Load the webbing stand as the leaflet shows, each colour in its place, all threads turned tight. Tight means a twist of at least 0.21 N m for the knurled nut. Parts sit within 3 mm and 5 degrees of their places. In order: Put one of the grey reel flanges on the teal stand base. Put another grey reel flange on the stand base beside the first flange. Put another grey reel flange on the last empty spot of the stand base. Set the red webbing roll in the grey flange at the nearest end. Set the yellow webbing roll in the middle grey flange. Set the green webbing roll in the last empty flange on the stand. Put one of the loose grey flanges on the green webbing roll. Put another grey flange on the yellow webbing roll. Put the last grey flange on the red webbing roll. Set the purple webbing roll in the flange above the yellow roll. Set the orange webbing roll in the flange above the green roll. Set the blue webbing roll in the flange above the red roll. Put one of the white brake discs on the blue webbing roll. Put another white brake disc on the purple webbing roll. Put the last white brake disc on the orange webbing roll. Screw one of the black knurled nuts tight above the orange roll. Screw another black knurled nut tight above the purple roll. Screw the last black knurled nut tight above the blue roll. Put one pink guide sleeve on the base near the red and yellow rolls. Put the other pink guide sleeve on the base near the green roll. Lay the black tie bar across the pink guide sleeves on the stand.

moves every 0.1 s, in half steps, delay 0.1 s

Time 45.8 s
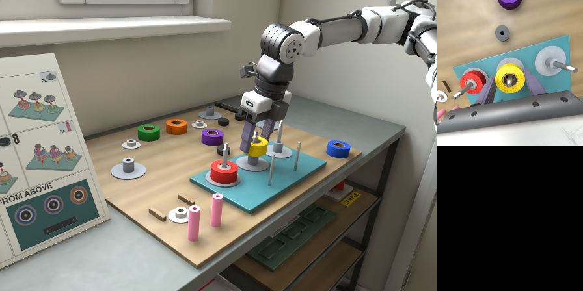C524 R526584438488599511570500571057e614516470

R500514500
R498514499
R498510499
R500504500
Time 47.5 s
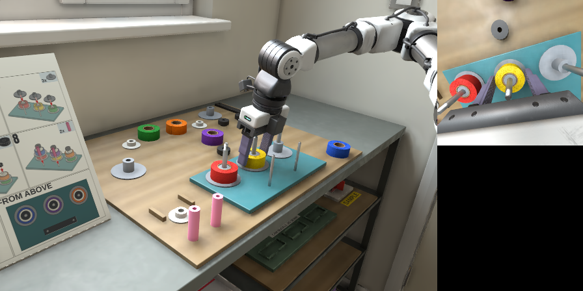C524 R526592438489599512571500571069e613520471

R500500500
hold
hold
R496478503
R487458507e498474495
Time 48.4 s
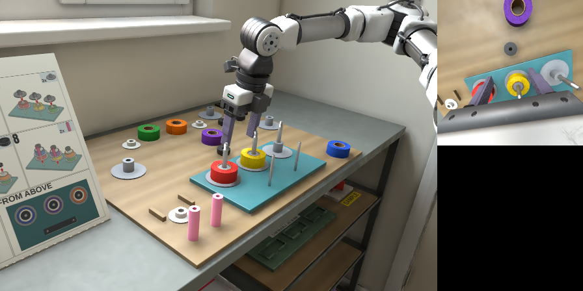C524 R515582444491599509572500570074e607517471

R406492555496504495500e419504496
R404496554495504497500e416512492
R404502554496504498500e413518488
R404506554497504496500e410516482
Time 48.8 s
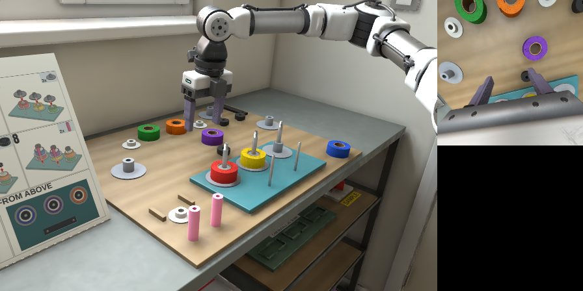C524 R495580456494600505574501567074e589519470

R404510554497504496500
R404516554497504496500
R407522553497504496500
R414526548497504496500e399526452
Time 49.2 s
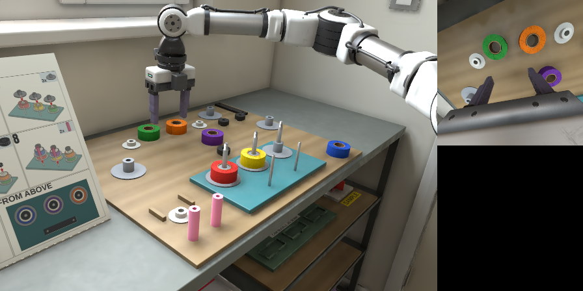C524 R474583467498600502576500565074e568524465

R439530534
R467530519500500500500
R488522510
R495510504
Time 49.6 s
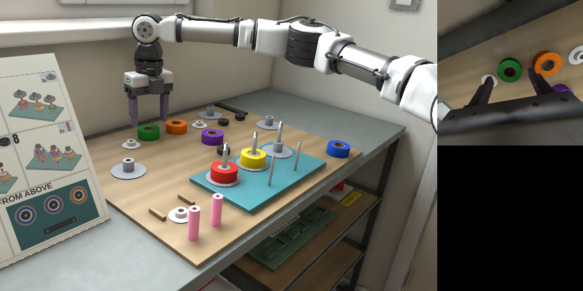C524 R463589473500600499577500564074e552529456

R499502502
hold
hold
hold
hold
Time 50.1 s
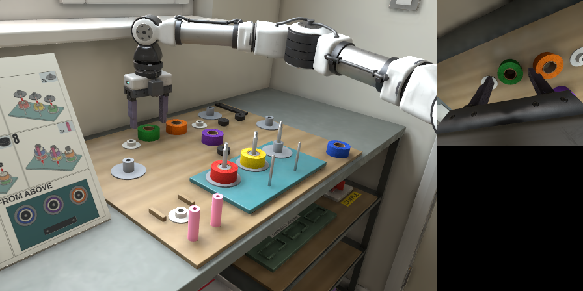C524 R463589473500600500577500564074e551530456

R500508500500502500500
R500518500
R500528500
R500534500500500500477
R500526500
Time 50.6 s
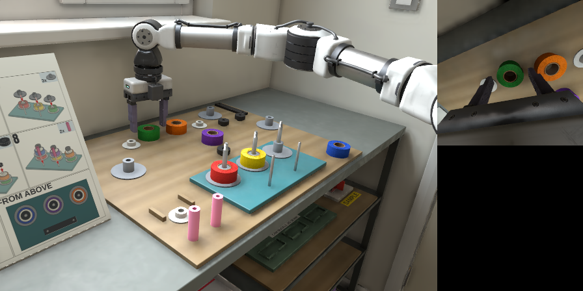C524 R462593473500600500577500564074e551532457

R500510500
R500502500
hold
hold
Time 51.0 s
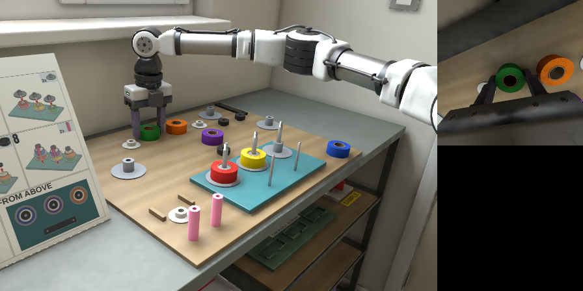C524 R463596473500600500577500564057e551534457

hold
R500500500500500500492
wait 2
R508480497
R521460495
R548446491e550460529
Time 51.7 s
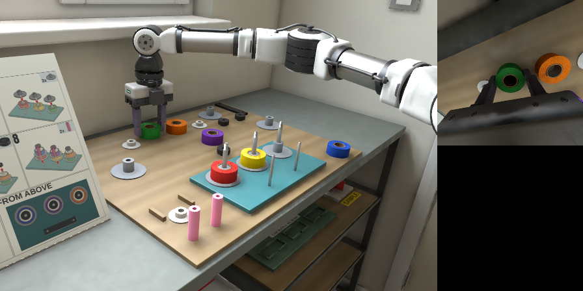C524 R464593473500600500577500564057e552533457

R574442484e579454539
R591446482e596460541
R599454480e599464536
R602462479e601464528
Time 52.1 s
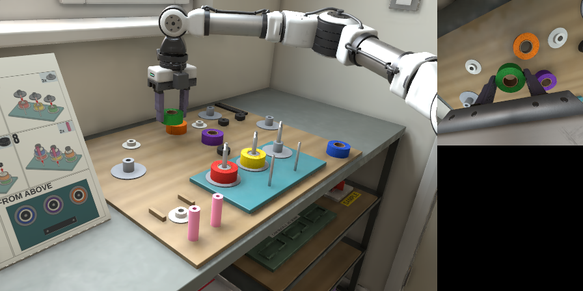C524 R480582470499600501577500564057e568525465

R602464477
R604468478
R607470477
R607472477e598476502
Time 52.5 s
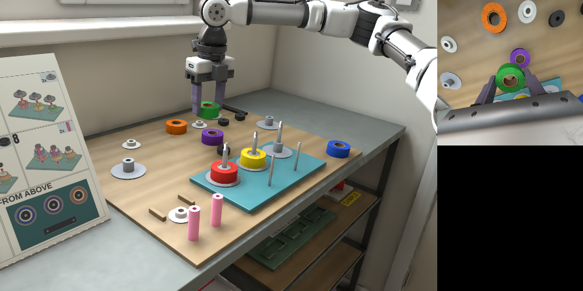C524 R502574465499600501577500564057e590518470

R606476479e599478496
R607480477e602484490
R607482477e603488484
R607490477
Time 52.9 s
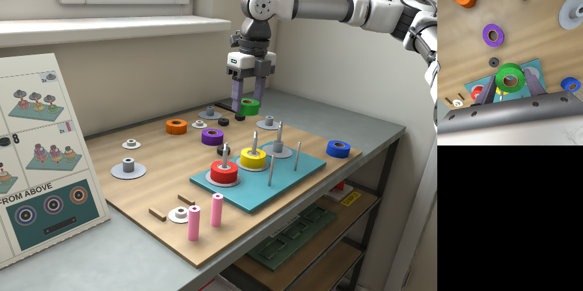C524 R526569460499600501577500564057e613514470

R602504479
R568542486
R531576493e528532499
R508574497
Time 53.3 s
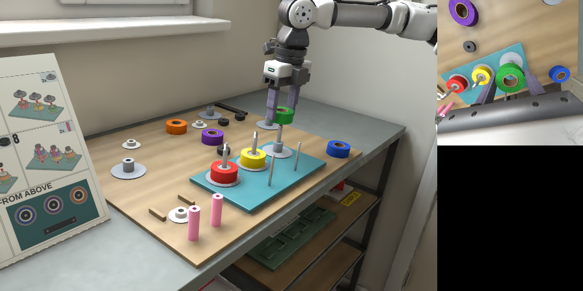C524 R543575456499600500577500564057e633516466

R502552501
R500526500
R500510500
hold
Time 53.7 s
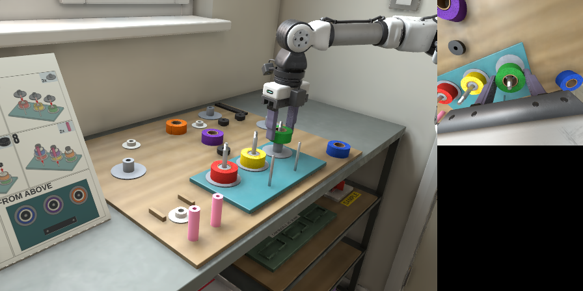C524 R544584456500600500577500564057e633521467

R500500500
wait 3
R500504500
R500510500
R500514500
R500514500
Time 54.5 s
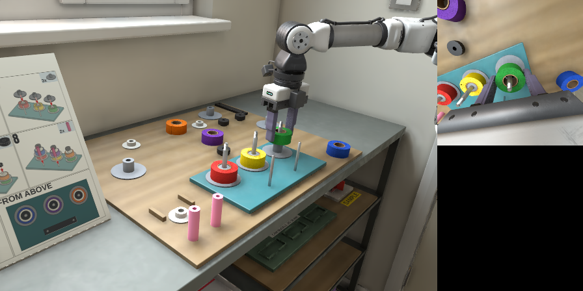C524 R544586456500600500577500564057e633522467

R498510499
hold
R500500500
hold
